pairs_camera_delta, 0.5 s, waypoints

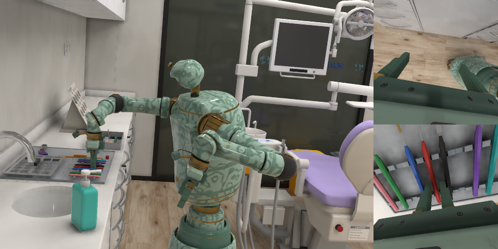R -412 181 1818, -8 98 20, -7 -21 98, 19. L -18 249 1407, -42 89 18, 0 -20 98, 110. Base. Camera 600, 9 -98 -19

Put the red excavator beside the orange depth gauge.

R: position x=+1 y=-20 z=-2 grip=-19 | L: position x=+0 y=+0 z=+0
